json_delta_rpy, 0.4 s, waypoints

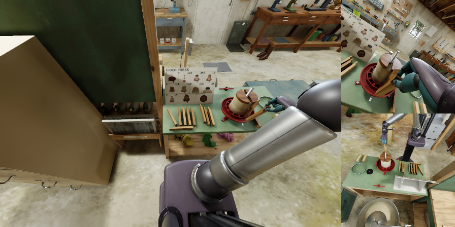R 410 -418 262, 35 11 -93, 94 -5 35, 0, tips 16 40 123, 16 53 125, 6 45 63, -10 43 56, -22 42 51. Base. Camera 15 149 773, 59 -2 -81, -3 -100 0

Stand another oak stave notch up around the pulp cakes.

{"arm": {"position": {"x": 5.3, "y": 0.6, "z": -4.5}, "rotation": {"roll": -0.3, "pitch": -0.1, "yaw": 0.0}, "grip": 0.01, "thumb": {"thumb_x": 0.7, "thumb_y": 5.6, "thumb_z": -2.1}, "index": {"index_x": 1.8, "index_y": -6.7, "index_z": -2.9}, "middle": {"middle_x": -0.1, "middle_y": -0.2, "middle_z": 0.6}, "ring": {"ring_x": -0.4, "ring_y": -0.5, "ring_z": -0.2}, "little": {"little_x": 0.6, "little_y": -0.5, "little_z": 0.3}}, "base": {"forward": 0.0, "left": -0.1, "turn_left": 0.0}}
